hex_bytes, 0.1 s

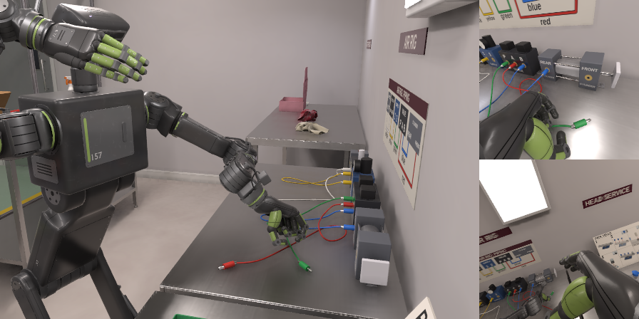R -223 39 783, 61 56 57, 73 -10 -68, 96, tips 15 -12 123, 21 106 124, 4 106 125, -13 107 122, -28 104 102. L 131 479 879, 22 88 -43, -87 -2 -49, 12, tips 17 -28 106, 17 -67 108, 6 -43 74, -10 -40 66, -21 -39 60. Base. Camera 520, 0 28 96, 100 0 0

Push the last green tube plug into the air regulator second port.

8047FC8028008008000008008008008008008008008008008008008008008008008327F5865800800800DE4800800800800800800800800800800800800800800800800800800
